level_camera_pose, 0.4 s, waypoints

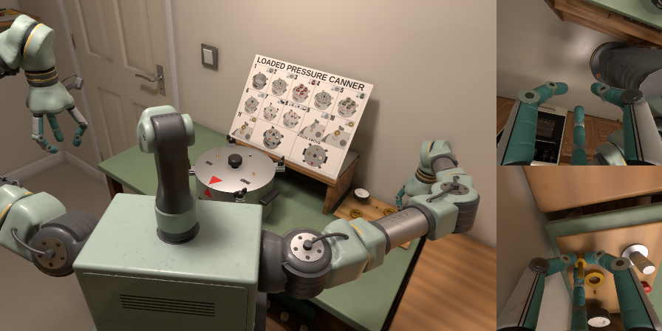R 550 743 825, -1 100 5, -97 0 -24, 15, tips 0 -13 146, 14 9 145, -15 8 146. L -428 442 708, 0 100 0, 99 0 16, 41, tips 0 29 146, 25 -14 146, -25 -14 146. Base. Camera 771, 2 57 82, 100 -4 0
R637686456499600505403500476015t500500500i500500500m500500500 L393611427500600500599500516041t500500500i500500500m500500500 B500500500

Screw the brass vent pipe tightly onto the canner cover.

R625672455497600504418500443000t500511494i486491492m515492492 L393611427500600500599500516042i500499500
